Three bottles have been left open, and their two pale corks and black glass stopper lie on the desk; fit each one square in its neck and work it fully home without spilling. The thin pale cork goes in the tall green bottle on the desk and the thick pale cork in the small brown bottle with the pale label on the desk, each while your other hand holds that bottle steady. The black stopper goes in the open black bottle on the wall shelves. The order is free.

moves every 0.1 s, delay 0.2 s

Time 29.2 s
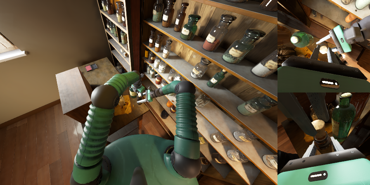C556 R500702363419559504504500600056e561597317 L506678364513598514572500430031e473572290

L499508498
L499508499
L499507499
L499507499
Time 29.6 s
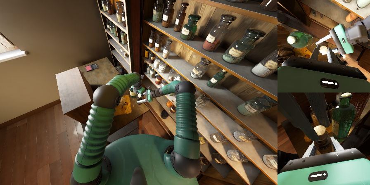C556 R500702363419559504504500600056e561597317 L506682364513598513572500430031e473574292

L499507499500501500500
L499509499
L499512499
L499513500
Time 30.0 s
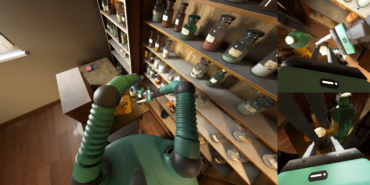C556 R500703364419559504505500600056e561597318 L506684365513598514571500430031e473575293

L500514500
hold
hold
hold
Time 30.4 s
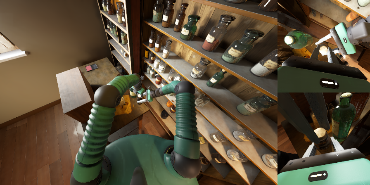C556 R501703365419559504505500600056e561598318 L506685365514598514571500430031e473576294

L499508500
L499504500
L500501500
R499498499500500501527 L500499500500500500521
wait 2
